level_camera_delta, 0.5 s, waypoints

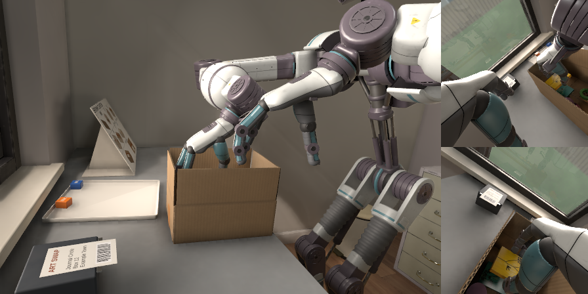R -23 264 653, 4 100 2, -96 4 -26, 53, tips 21 18 153, 30 91 155, 6 92 154. L 120 132 490, -1 100 1, 100 1 6, 119, tips 21 14 152, 30 -130 154, 6 -130 155. Base. Camera 1177, 2 25 97, 100 -7 0

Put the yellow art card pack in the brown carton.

R501584500500499500485t502513498i499493499m500496499 L500500500t500500500i500500500m500500500 B500500500
